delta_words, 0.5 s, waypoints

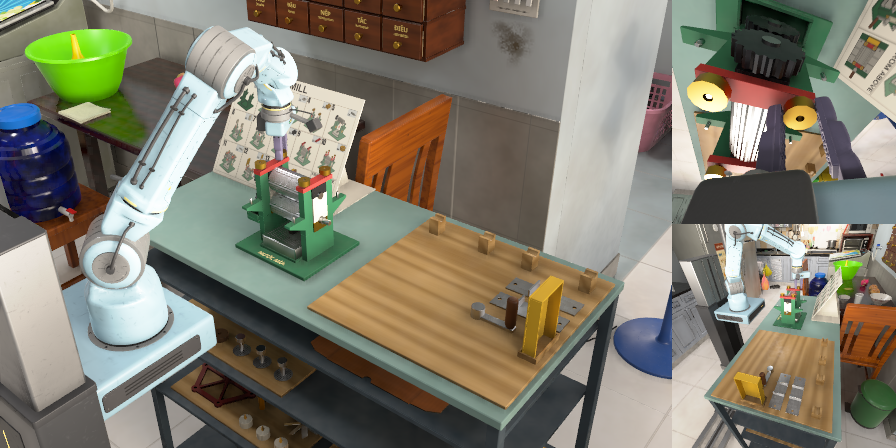R -147 740 1539, 0 100 0, 21 0 98, 25. Base. Camera 955, -1 52 86, 100 3 0

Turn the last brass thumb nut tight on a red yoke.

R left 10 down 1 away 9 cw 61 close 25 B500500500
